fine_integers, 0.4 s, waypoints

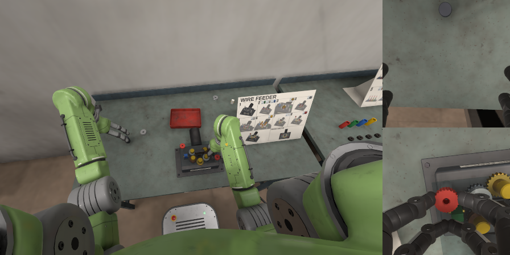R 364 -177 126, -1 -1 -100, 10 100 -1, 19, tips 19 -17 145, 18 18 146, -18 6 145, -18 -2 145. L 468 310 224, 0 0 -100, 0 -100 0, 126, tips 18 74 147, 18 -74 147, -18 -74 147, -18 74 147. Base. Head -8 58. Camera 100 -10 830, 52 -7 -85, -14 -99 0
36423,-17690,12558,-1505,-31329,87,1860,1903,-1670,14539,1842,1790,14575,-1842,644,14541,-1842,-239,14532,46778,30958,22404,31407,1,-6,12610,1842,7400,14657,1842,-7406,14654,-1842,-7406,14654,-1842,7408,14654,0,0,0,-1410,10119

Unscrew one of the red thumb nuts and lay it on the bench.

36332,-16603,12599,7759,-30454,30,498,1860,1718,12542,1842,-2986,11187,-1842,-3747,10850,-1842,4145,10641,46787,31015,22384,31432,-2,-31,12610,1842,7400,14657,1842,-7406,14654,-1842,-7406,14654,-1842,7408,14653,-30,-8,-7,-1431,10093
